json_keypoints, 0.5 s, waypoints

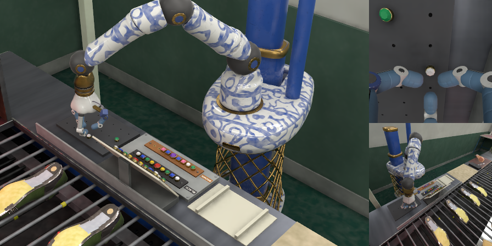R 388 -400 31, -3 -4 -100, 67 -74 1, 22, tips 0 -19 133, 17 10 133, -17 10 132. Base. Camera 1563 471 1068, -75 -34 -57, -42 91 2
{"arm": {"points": [391.5, -395.3, 150.7, 374.0, -384.3, 30.6, 402.4, -415.8, 31.1], "thumb": [0.0, -19.1, 132.6], "index": [16.6, 9.6, 132.9], "middle": [-16.7, 9.7, 132.4]}, "base": [0.0, 0.0, 0.000]}

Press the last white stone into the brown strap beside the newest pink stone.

{"arm": {"points": [391.3, -393.7, 126.1, 373.8, -382.9, 5.9, 402.3, -414.5, 6.5], "thumb": [0.0, -18.5, 131.9], "index": [16.9, 9.2, 132.8], "middle": [-16.4, 9.8, 131.9]}}
